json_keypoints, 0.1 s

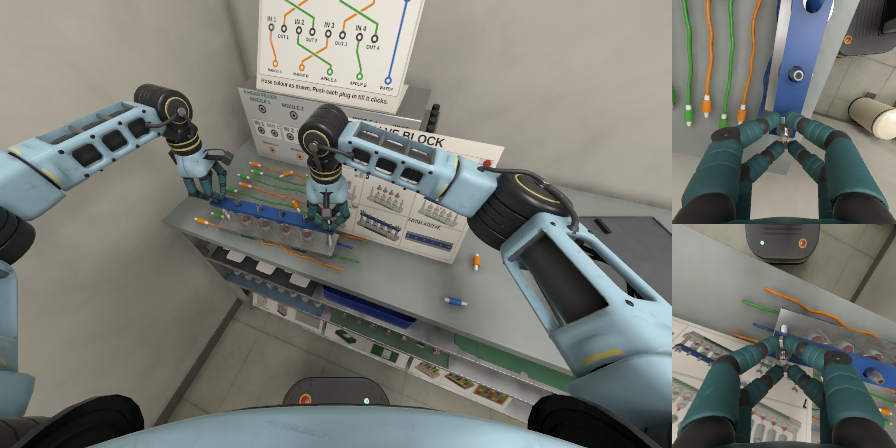R 475 19 128, 0 0 -100, -3 100 0, 1, tips 19 -11 130, 19 7 130, -19 11 130, -19 -7 130. L 562 316 128, 0 0 -100, -100 9 0, 1, tips 19 7 130, 19 -10 131, -19 -7 131, -19 11 132. Base. Head 0 52. Camera 131 1 554, 61 0 -79, 0 -100 0
{"right": {"points": [475.5, 19.3, 248.3, 475.5, 8.0, 128.4, 474.9, 29.4, 128.3], "thumb": [18.6, -10.8, 130.3], "index": [18.6, 6.8, 130.4], "middle": [-18.6, 10.7, 130.5], "ring": [-18.6, -7.0, 130.4]}, "left": {"points": [562.1, 316.2, 248.0, 551.4, 317.2, 128.1, 572.6, 315.3, 128.0], "thumb": [19.0, 7.4, 130.2], "index": [18.6, -10.2, 130.5], "middle": [-18.6, -6.6, 130.8], "ring": [-18.6, 11.1, 131.9]}, "base": [0.0, 0.0, 0.000], "head": [-0.001, 0.908]}

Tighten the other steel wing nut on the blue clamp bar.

{"right": {"points": [474.4, 19.7, 264.8, 477.7, 7.8, 144.8, 471.5, 31.2, 144.7], "thumb": [18.6, -12.1, 129.8], "index": [18.6, 8.8, 130.1], "middle": [-18.6, 12.5, 130.2], "ring": [-18.6, -8.5, 129.9]}, "left": {"points": [561.1, 316.3, 264.6, 546.7, 314.2, 144.5, 576.3, 318.4, 144.6], "thumb": [19.0, 12.3, 130.2], "index": [18.6, -15.7, 130.5], "middle": [-18.6, -13.2, 130.8], "ring": [-18.6, 14.8, 131.3]}}
